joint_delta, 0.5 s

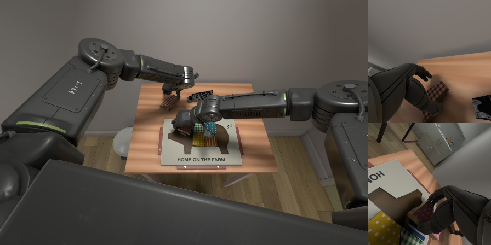R joints 81 17 -115 99 71 -26 -11, 417 79 65, 18 2 -98, -14 99 0, 50, tips 13 7 104, 20 70 105, 6 70 105, -8 35 47, -18 35 43. L joints 84 17 -122 71 62 -76 128, 596 175 51, -1 -2 -100, -49 -87 2, 62, tips 13 -2 105, 20 -76 105, 5 -77 106, -8 -33 55, -18 -33 50. Torso joints 757. Base. Head 12 60. Camera 120 14 631, 49 10 -87, 21 -98 0

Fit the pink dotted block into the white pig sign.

R461439514490428477560485t501516498i499492499m500492498r500500500l501499501 L482479500450508487516501t500501500i500500500m500500500r500500500l500500499 B500500500
